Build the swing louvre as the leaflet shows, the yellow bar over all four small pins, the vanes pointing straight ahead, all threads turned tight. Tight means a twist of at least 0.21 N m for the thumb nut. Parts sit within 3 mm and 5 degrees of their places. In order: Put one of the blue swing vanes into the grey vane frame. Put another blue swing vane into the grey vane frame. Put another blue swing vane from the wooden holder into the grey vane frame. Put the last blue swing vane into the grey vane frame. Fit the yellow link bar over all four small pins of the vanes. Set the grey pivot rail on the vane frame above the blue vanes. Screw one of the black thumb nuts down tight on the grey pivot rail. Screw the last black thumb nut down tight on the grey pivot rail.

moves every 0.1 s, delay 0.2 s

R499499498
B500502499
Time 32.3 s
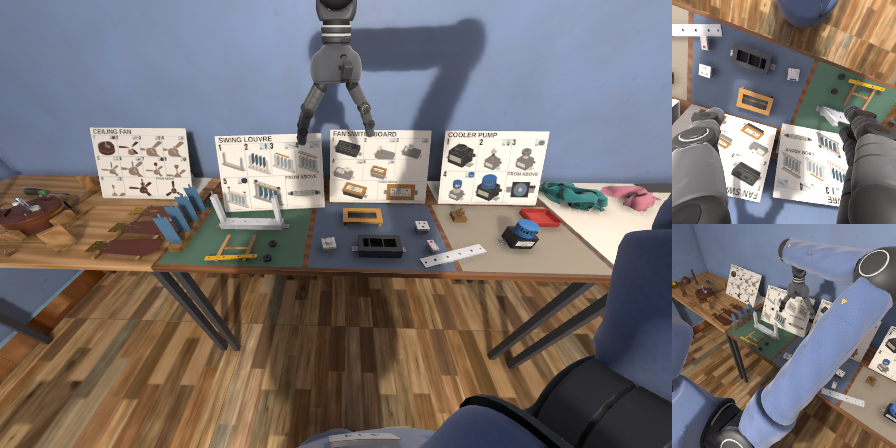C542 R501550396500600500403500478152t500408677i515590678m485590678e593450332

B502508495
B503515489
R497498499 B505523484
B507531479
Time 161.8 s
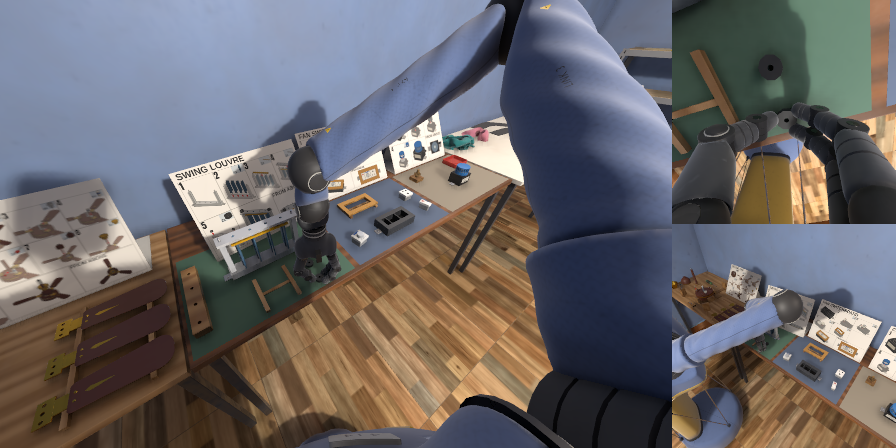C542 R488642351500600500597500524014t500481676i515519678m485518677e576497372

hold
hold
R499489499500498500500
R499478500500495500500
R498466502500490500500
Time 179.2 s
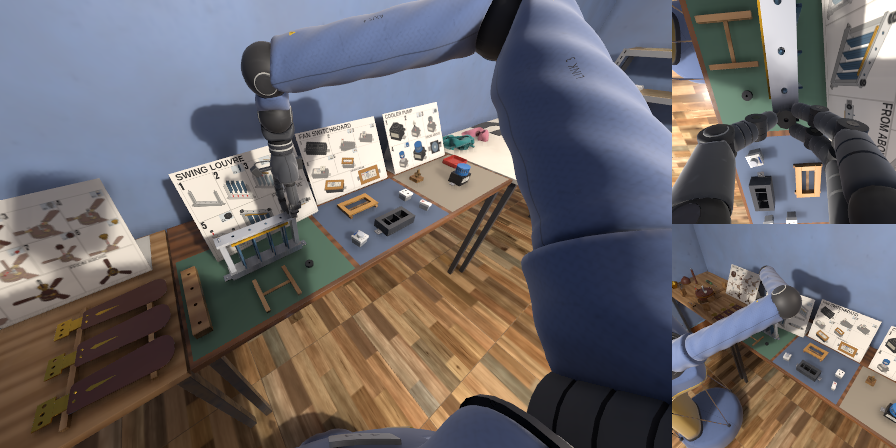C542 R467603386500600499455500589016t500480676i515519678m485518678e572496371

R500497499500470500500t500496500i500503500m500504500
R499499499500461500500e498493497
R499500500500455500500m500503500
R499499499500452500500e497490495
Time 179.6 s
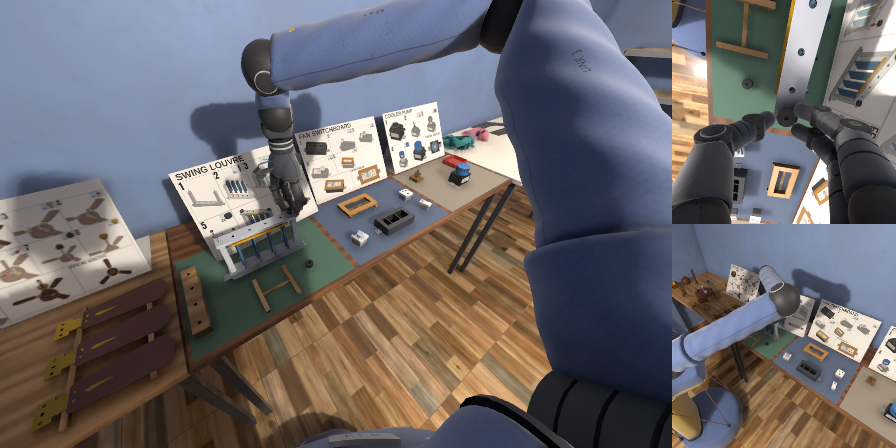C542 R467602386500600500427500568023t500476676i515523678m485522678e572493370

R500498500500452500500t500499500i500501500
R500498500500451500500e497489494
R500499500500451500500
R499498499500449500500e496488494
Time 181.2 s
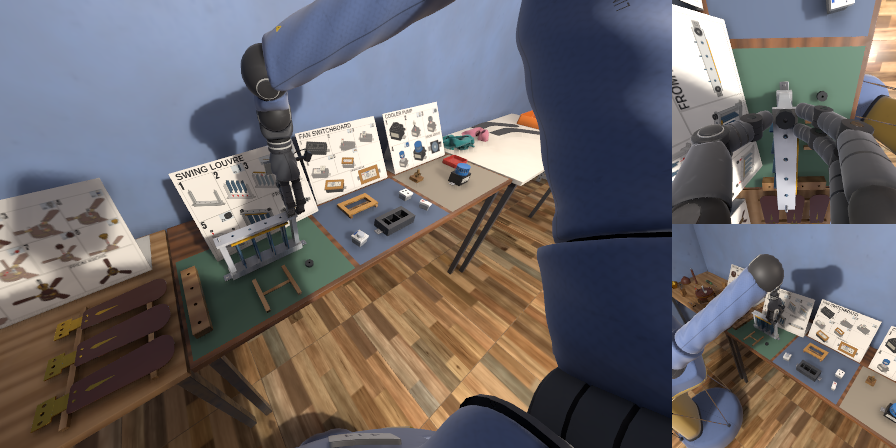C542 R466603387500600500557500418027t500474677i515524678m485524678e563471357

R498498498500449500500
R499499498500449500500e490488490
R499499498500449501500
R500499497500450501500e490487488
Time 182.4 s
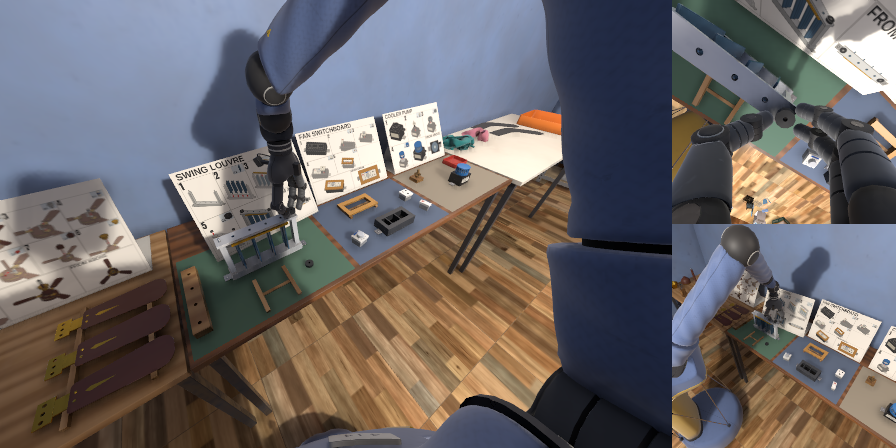C542 R466604386500600500527500596027t500474677i515524678m485524678e549453341

hold
hold
R499499499500502500500t500507500i500492500m500493500
R499499499500503500500t500501500i500499500m500499500e506507508
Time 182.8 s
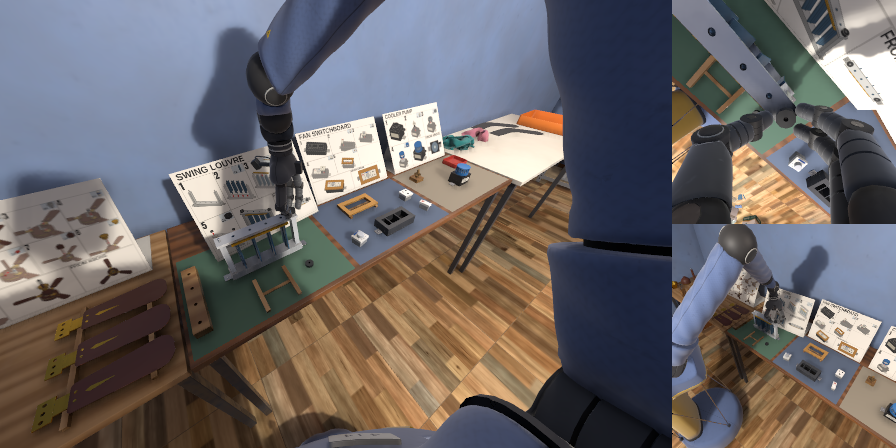C542 R466604386500600500516500599027t500474677i515524678m485524678e547452340

R499499499500504500500t500504499i500496499m500497499e507508509
R500499499500507500500t500505500i500494500m500495500
R499499499500515500500t500504500i500495500m500496500
R499499499500525500500t500499500i500501500m500496500
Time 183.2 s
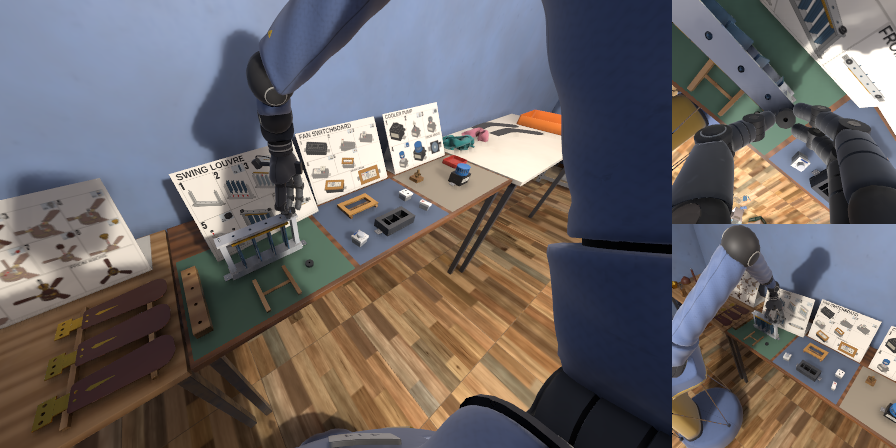C542 R466604386500600500521500598020t500478676i515521678m485521678e549453342

R499499499500537500500t500502499i500497499m500499500
R498500499500546499500t500506498i500495498m500497499e509514514
R499499500500550499500t500510497i500492498m500495498
R498499500501552499500t500512496i500491497m500493497
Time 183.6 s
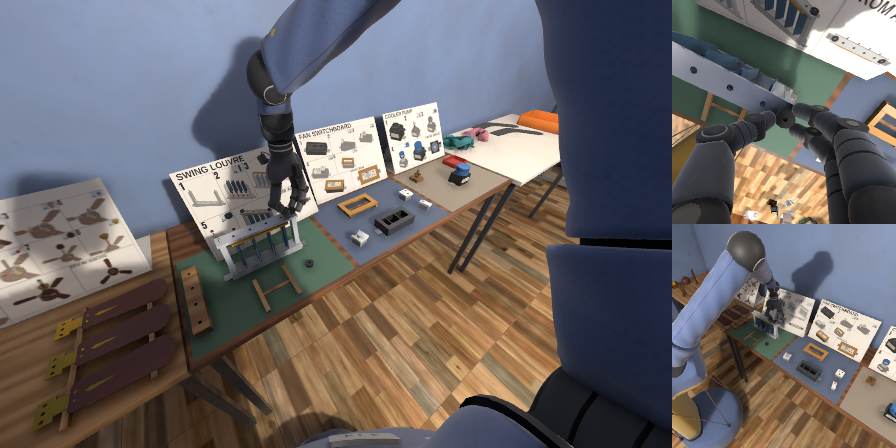C542 R466604387499600500560501580018t500478677i515519678m485518678e553456345

R499499500501552500500e510516514
R500499501500551500500m500494498
R500499501500551499500
R500499501500552499500e508516513
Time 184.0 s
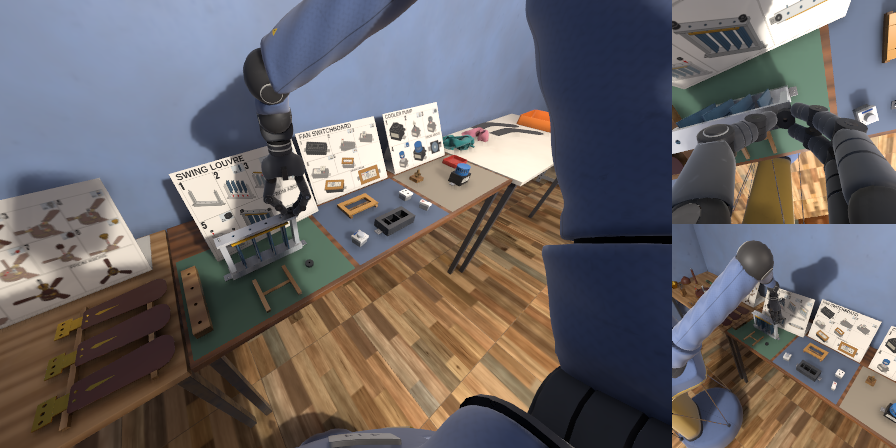C542 R466604387500600500598500518015t500479677i515518678m485516677e557462351

R500498501500552499500i500493498
R501498501501552499500
R501499500501552500500e508516512
R502499500500551500500
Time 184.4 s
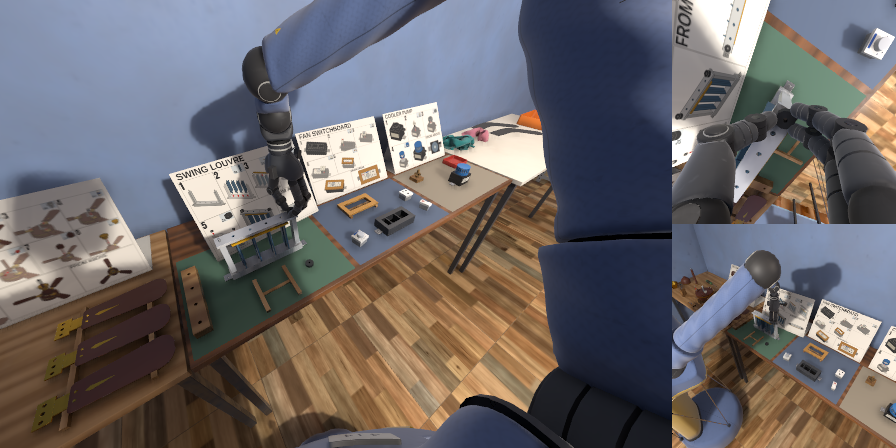C542 R466604387500600500584500445015t500480677i515518678m485517678e561468356

R502499500500551500500
R502498500500552499500e506516510
R502498499500551499500
R502499499500550499500e505514508
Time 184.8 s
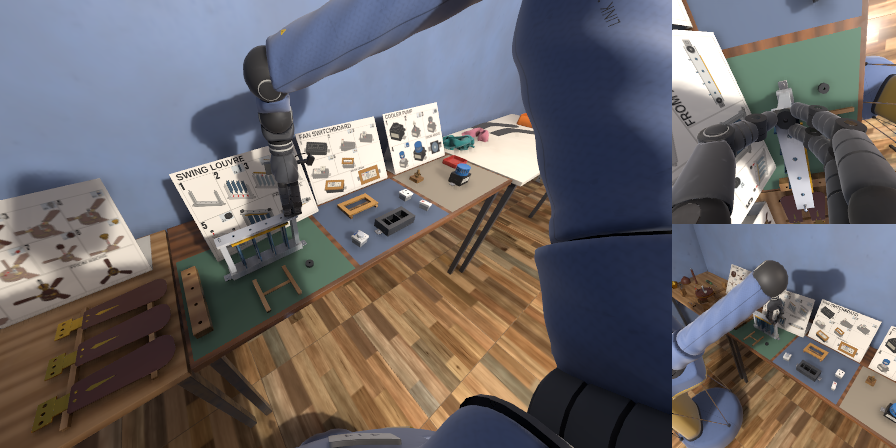C542 R466604387499600500523500403015t500480676i515518678m485517678e566475360

R502499498500550499500
R502498498500549499500
R501498498500549500500e505514508
R501499497500549500500
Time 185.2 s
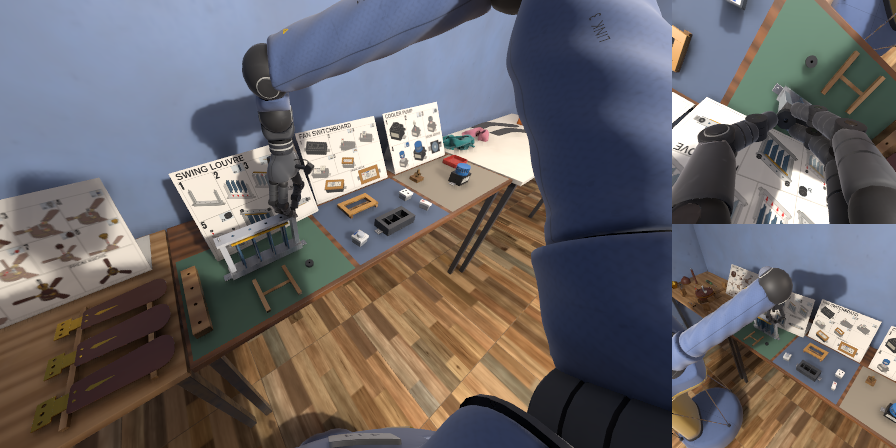C542 R467603387500600500451500413015t500480676i515518678m485518678e568481364

R501498497500549499500e503513507
R500498497500549499500
R500498497500549499500e502512507
R500498497500550500500
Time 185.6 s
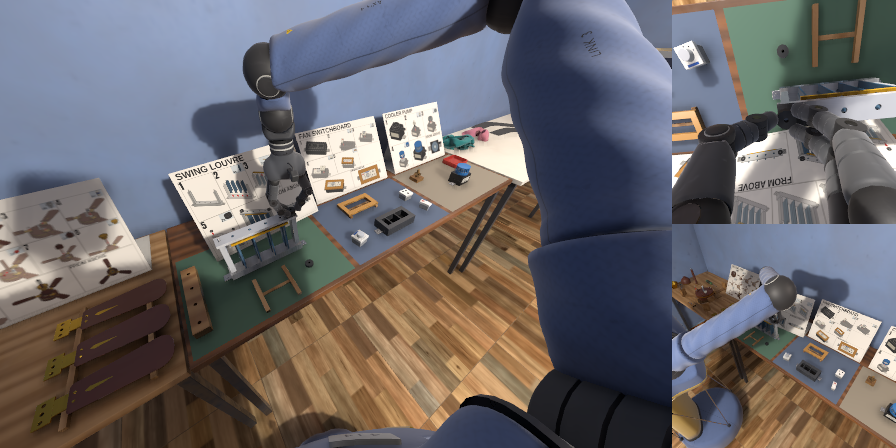C542 R467603387500600500406500466015t500481676i515518679m485518678e570486367

R499499497500549500500e503513506
R499498498500549500500t500508497i500491497m500491497
R499498498500549499500e500512506
R498498498500549499500
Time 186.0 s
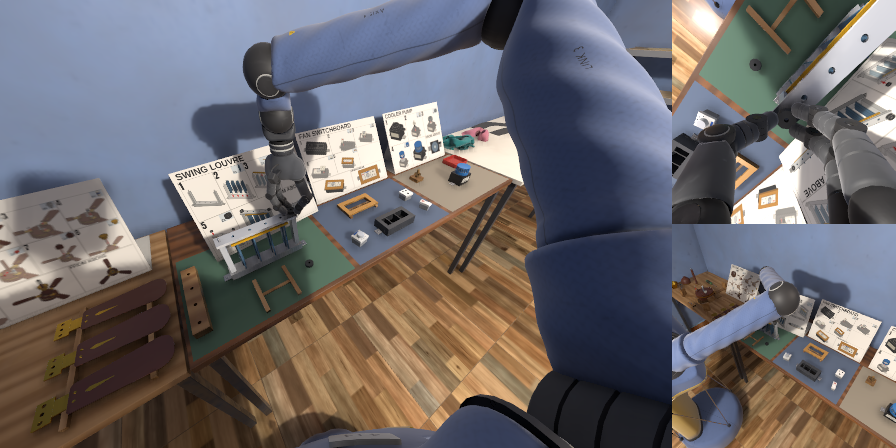C542 R467603386499600500407499537015t500481676i515519679m485518678e572491369

R498498498500548500500e500511505
R499498499500533500500
R499498499500514500500
hold
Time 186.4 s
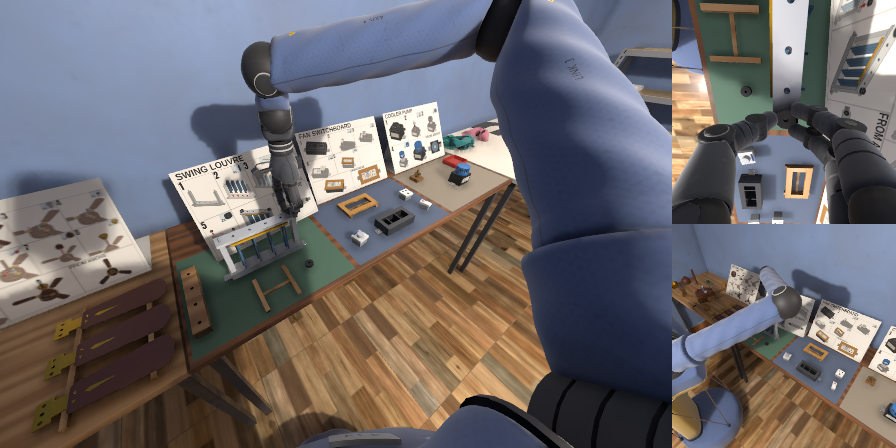C542 R467603386500600500452500588015t500480677i515518678m485517678e572496371

Ri500493498m500494498
Rt500507498i500495498m500496498
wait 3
R499497499
hold
hold
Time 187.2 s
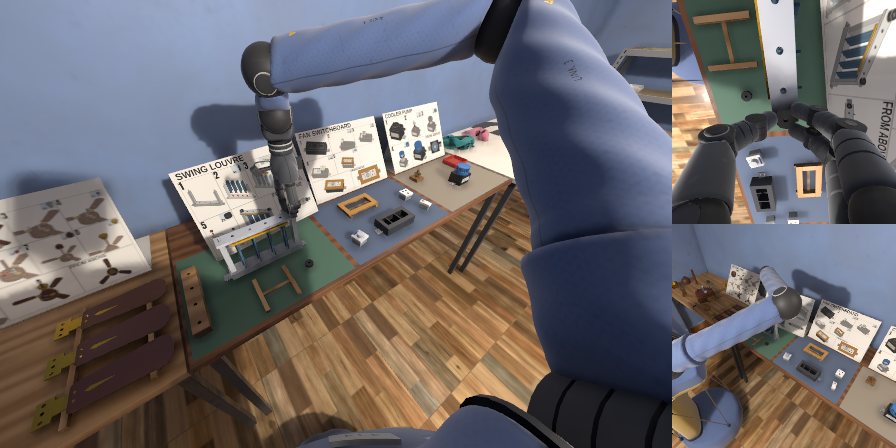C542 R466603386500600500457500590015t500480677i515518678m485517678e572497372

R499497499500499500500e499495498
R499496499500498500500t500503499i500498499m500498499e499490496
R500495499500494500500t500499500i500501500m500501500e499491496
R500494499501489500500t500498500i500502500m500502500
R500496499501480500500t500497500i500503500m500503500
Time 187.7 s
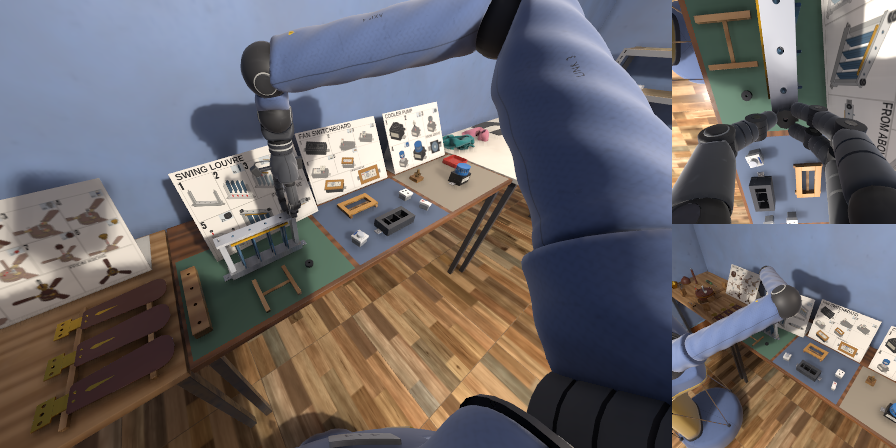C542 R466603386500600499456500590016t500479677i515518678m485517678e572494371

R500498498500470500500t500496500i500504500m500505500
R500500499500460500500t500496500i500505500m500505500e498493497
R500499499500454500500
R499498499500451500500e497490495
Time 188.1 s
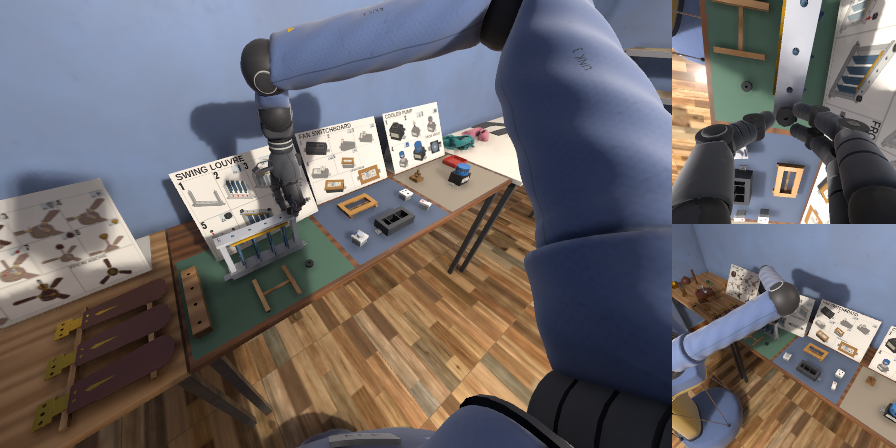C542 R467602386500600500432500573022t500476677i515521679m485520678e572492369

R500498500500450500500t500500499m500501500
R500499500500450500500e496489494
R500499500500450500500
R499498500500450500500e495488494
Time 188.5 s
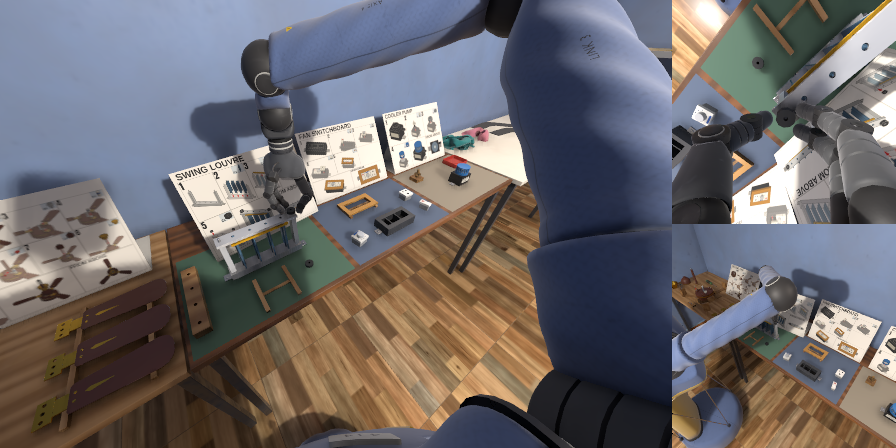C542 R467602387500600500401500512028t500474677i515525679m485524678e570487367

R499499500500450500500
R499499499500450500500e494488493
R498499499500450500500
R498498500500450500500e494487492
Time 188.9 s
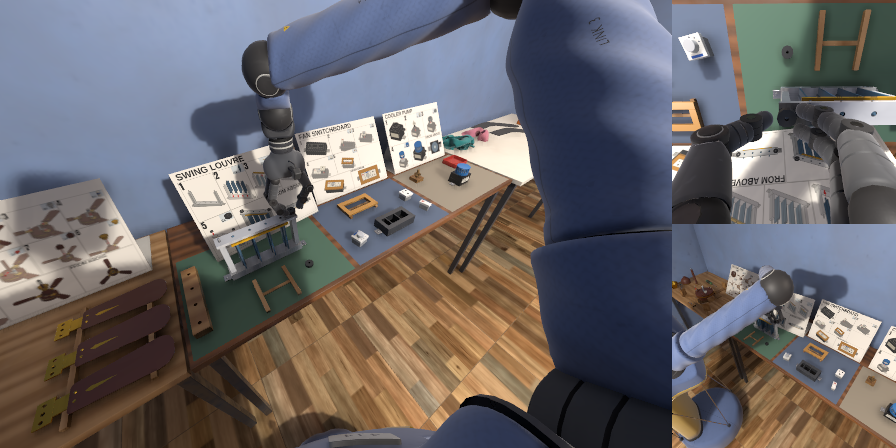C542 R467603387500600500419500442028t500474676i515525679m485524678e568482364

R498498500500450501500
R499499499500450501500e494488492
R499499498501450500500
R498498498501450500500
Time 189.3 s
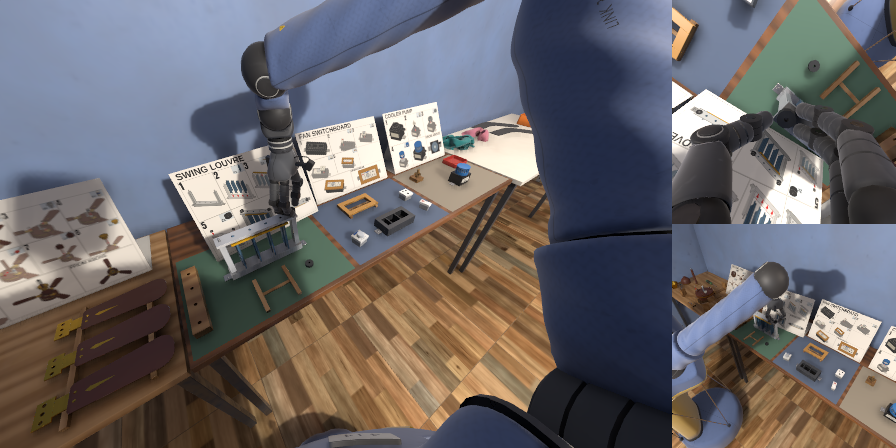C542 R466602388500600499479499402028t500474676i515525679m485524678e566476361

R498498499500451500500e492488492
R499499499500450500500
R498499498500449501500e491487490
R499499498500448501500
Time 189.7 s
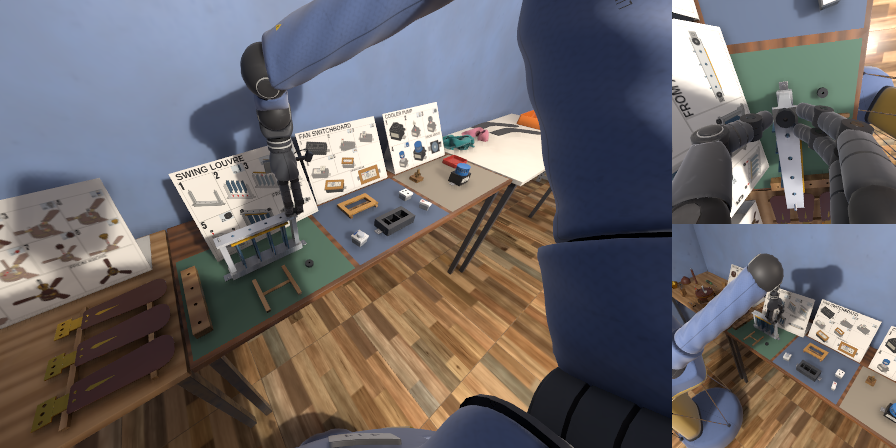C542 R466602388501600500549500413028t500474676i515525679m485524678e562470356

R499498498500448500500
R499498498500448500500e489487489
R499499498500448500500
R499499497500447501500e488487488
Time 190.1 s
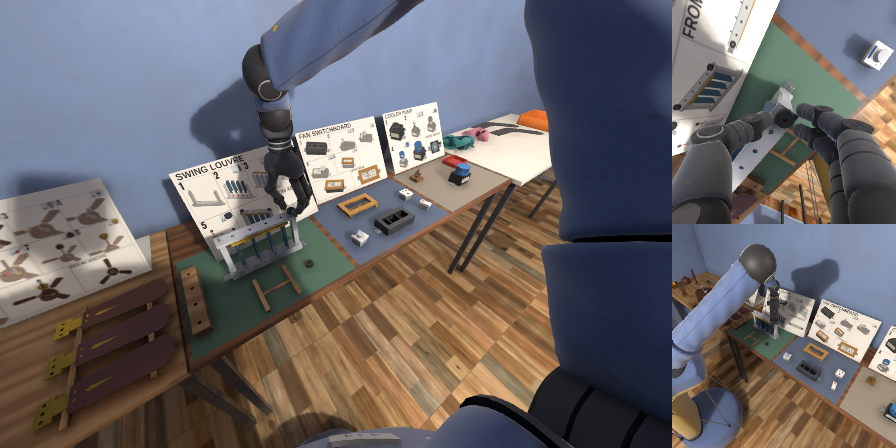C542 R466602387500600500596500471028t500474676i515525679m485524678e558464352

R499500497500447501500
R500500498500448500500
R500501498500448500500e486489488
R500500498500447500500
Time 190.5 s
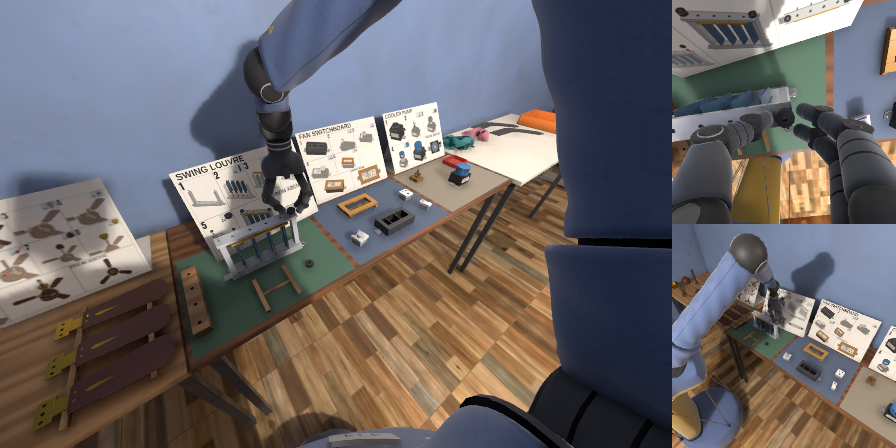C542 R466603387500600500589500546028t500474676i515525679m485524678e553457346

R501499498500450500500
R500499498500467501500
R500499499500487501500
hold
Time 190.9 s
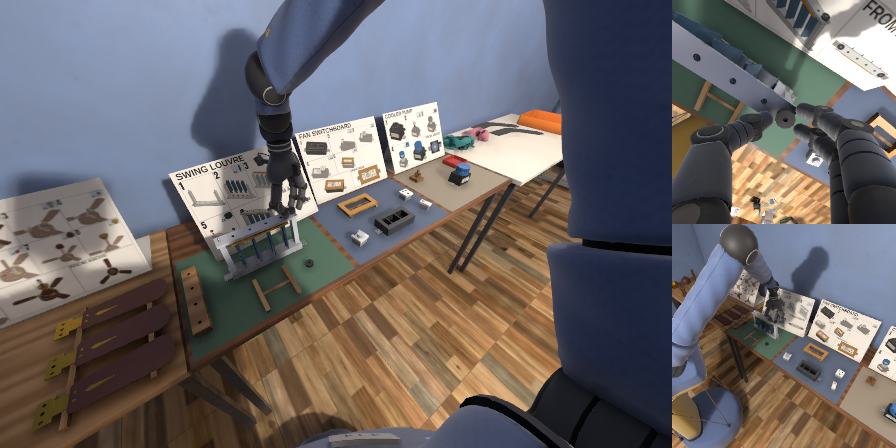C542 R466603386500600500533500595028t500474676i515525679m485524678e547452340

hold
hold
hold
R499499498
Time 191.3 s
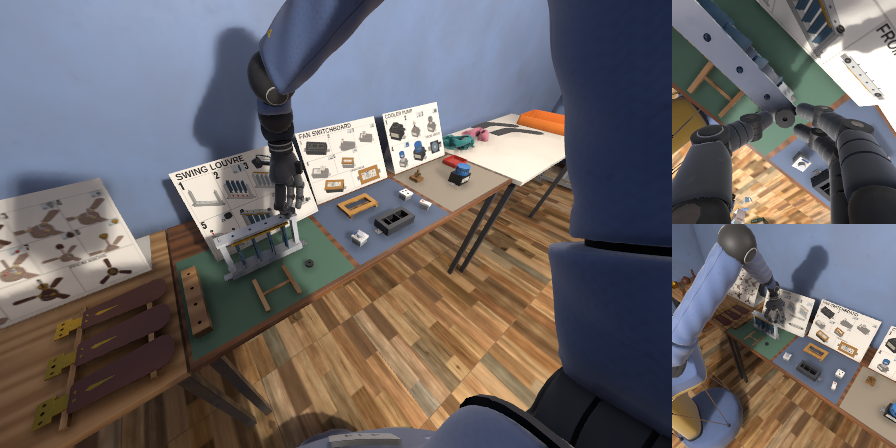C542 R466603387499600500522500598028t500474676i515525679m485524678e547451339

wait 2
R499499498500501500500t500503500i500495499m500498500
R499499498500503500500t500511500i500489499m500490500e503506507
R499499498500505499500t500502500i500497499m500499500e504507508
R499499499500507499500t500501500m500499500
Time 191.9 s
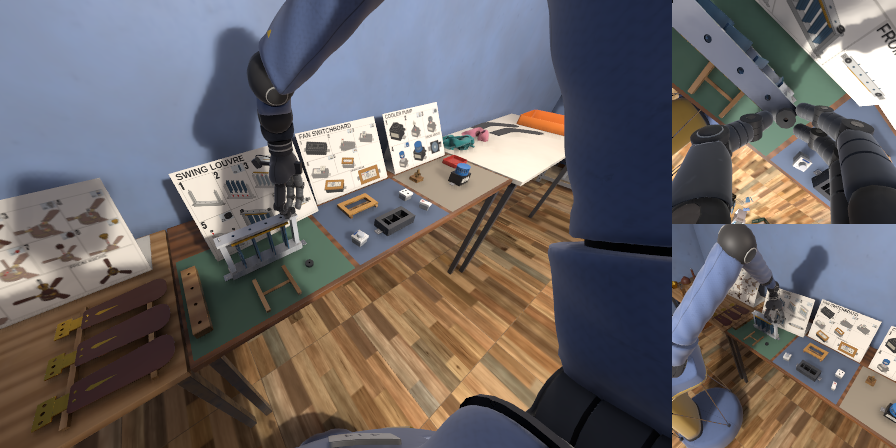C542 R466603386499600500522500597027t500474676i515524678m485524678e547451340

R498499499500515500500t500502499i500498499m500499499
R498499499500525500500t500507498i500494499m500495499
R499499499500537500500t500508498i500493499m500493499
R499499499500546500500t500509497i500493498m500492498e509513514
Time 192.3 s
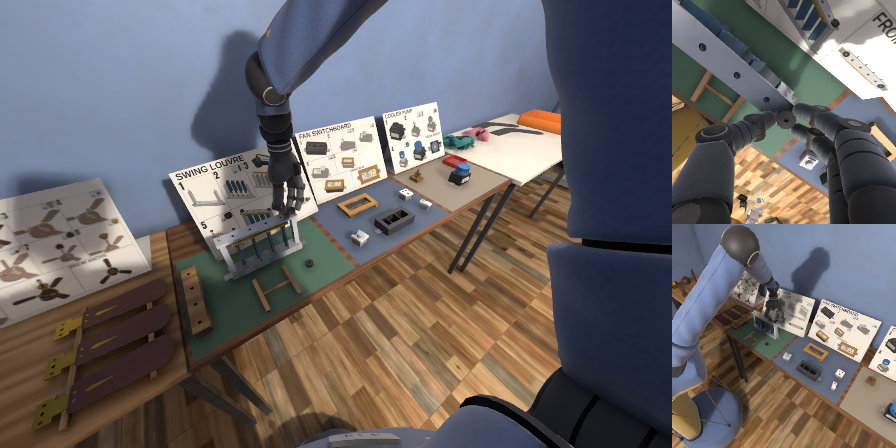C542 R466603386500600500535500594019t500479676i515521678m485521678e549453342

R499499499500550499500t500509497i500492498
R499499499500551499500
R500499499501551499500
R500499500501551500500e510516513
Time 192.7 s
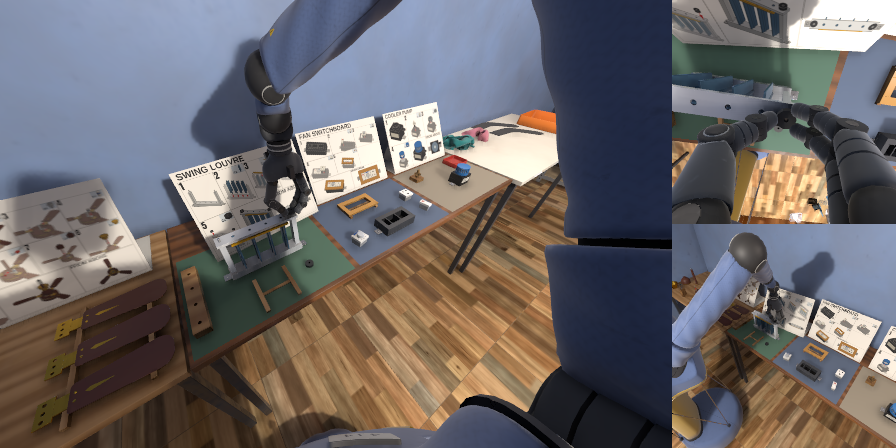C542 R465604386500600500583500556015t500480676i515519678m485519678e554458347

R500499499500551500500
R500499499500550500500
R500499499500551499500e508517514
R500499499500551499500
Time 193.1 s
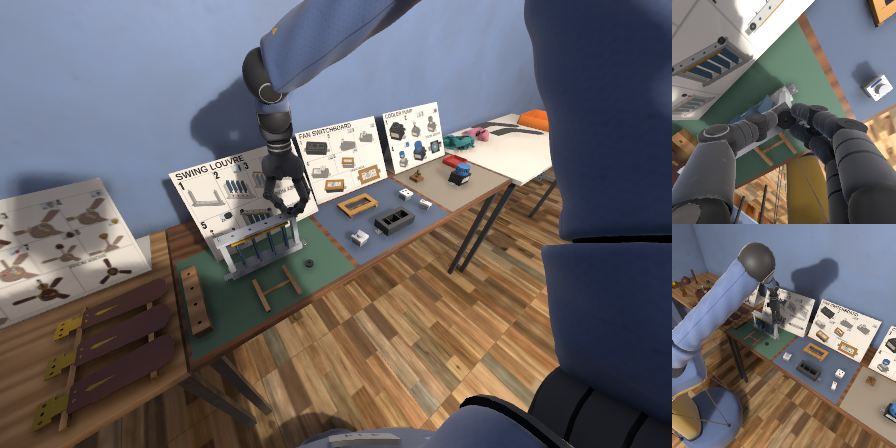C542 R466603387500600500599500484015t500480676i515518678m485518678e559464352

R501499499500551499500e507516512
R501499499500551500500
R501499499500551500500e507516511
R501499498500551500500
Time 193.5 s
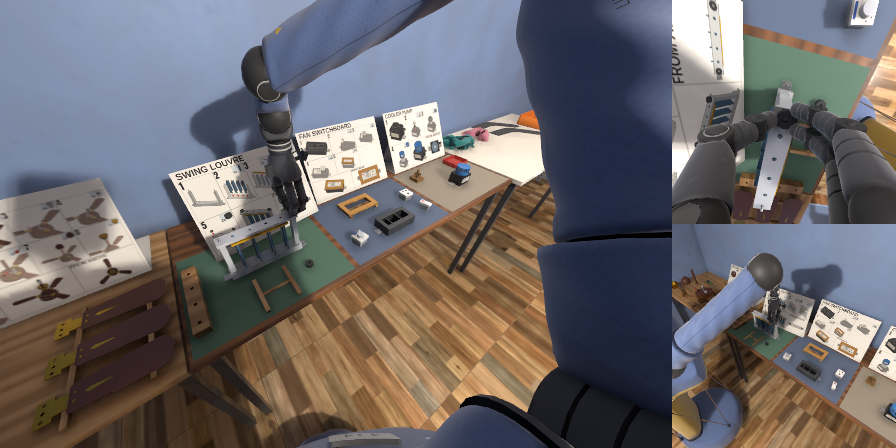C542 R466603387500600500562500422015t500480677i515517678m485518678e563471357

R501499498500551499500e506515510
R501499498500551499500
R501499498500551499500e505515509
R501499498500551500500
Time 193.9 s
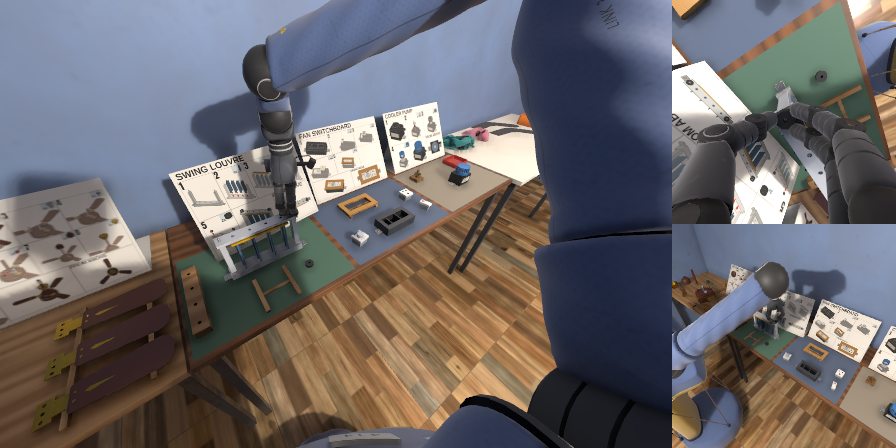C542 R466604387500600500492500400015t500480677i515517678m485518678e566477361

R500498497500551500500e506515509
R500499497500550500500
R500499497500550500500e504514508
R500499497499549500500
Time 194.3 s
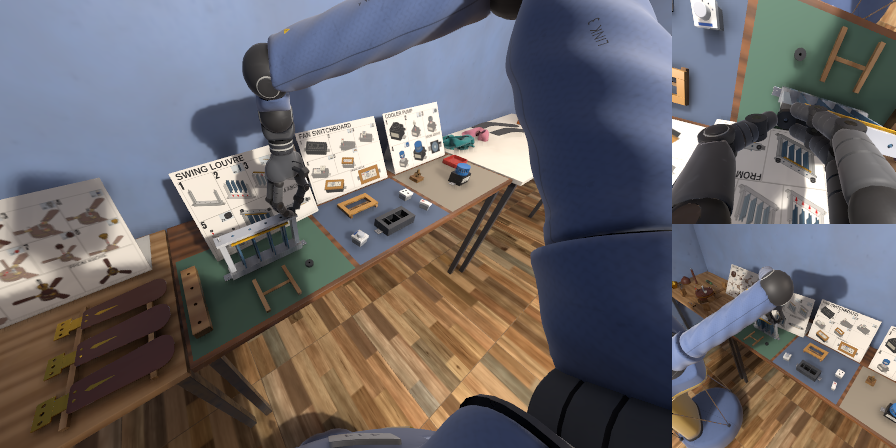C542 R467603387500600500426500432015t500480676i515518678m485518678e569483365

R499498497499548500500e503513507
R499498498500549499500
R499499498500549499500
R499499498500549500500e503514506
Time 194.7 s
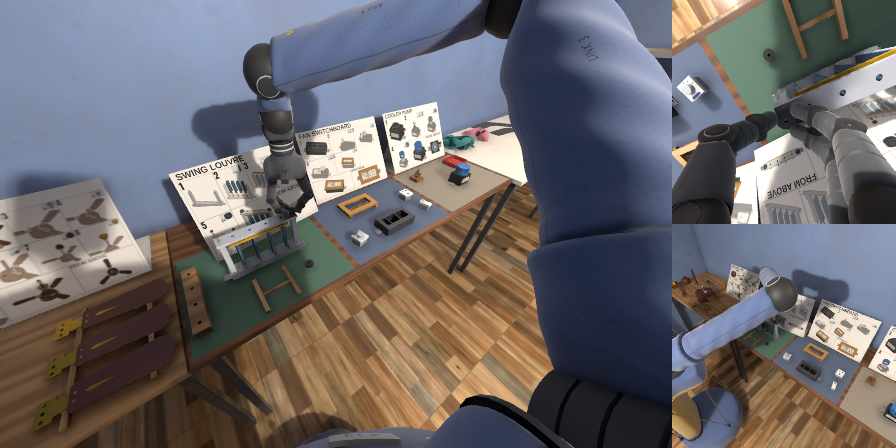C542 R467604387499600500400499498015t500480676i515518678m485519678e571488368

R499498498500548500500
R498498498500549500500e501511505
R498499499500545500500
R499498499500529500500
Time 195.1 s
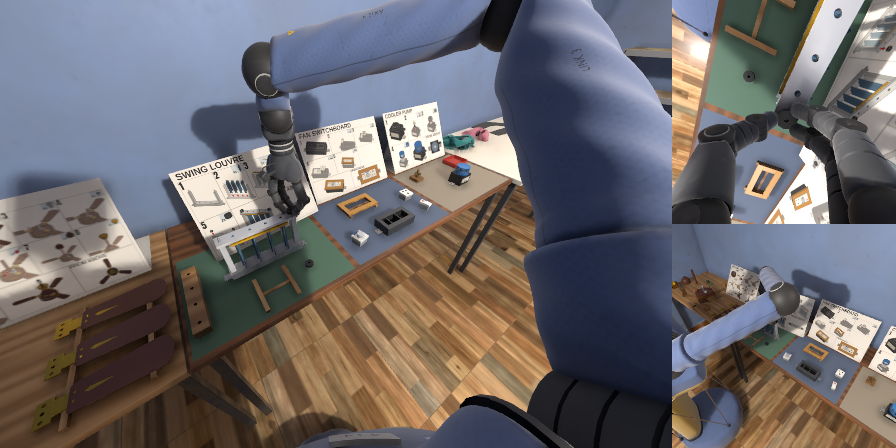C542 R467603386500600500423500564015t500481676i515518678m485519678e572493370

R499498499500511500500
Rt500507497i500494497m500495498
Rt500508497
Rt500505498i500496498m500497499
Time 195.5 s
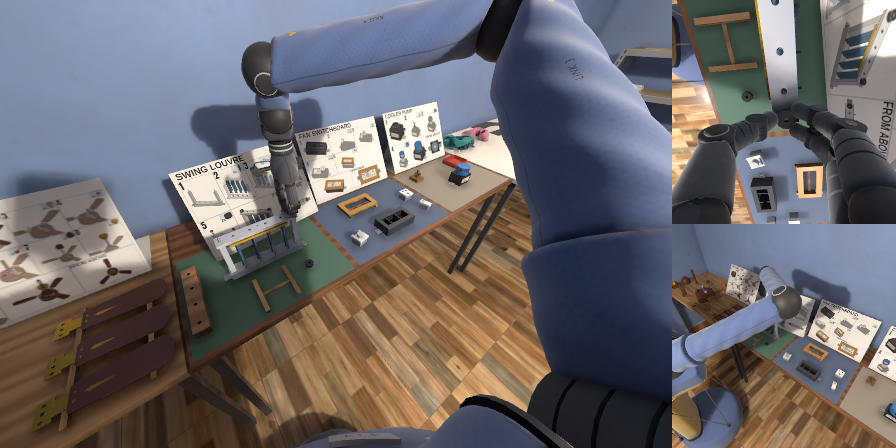C542 R466604386499600499458500591015t500480676i515518678m485519678e572496371

R500497499t500502500i500499500m500499500e498495498
R500496499501498500500t500499500i500501500m500501500e497489495
R499495499501493500500t500498500i500502500m500502500e496483492
R500495499500488500500t500497500i500503500m500504500e497486493
R500496498500480500500t500496500i500504500m500505500e498491495
